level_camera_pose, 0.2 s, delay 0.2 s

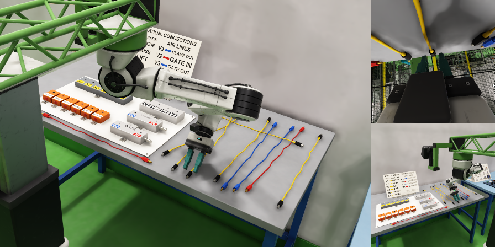R 98 931 1198, -29 71 -64, 91 0 -42, 30. Base. Camera 1813, 4 53 85, 100 -8 0
R524733549471571436591500458030 B500500500

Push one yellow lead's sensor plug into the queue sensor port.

R528727556471571436591500458027
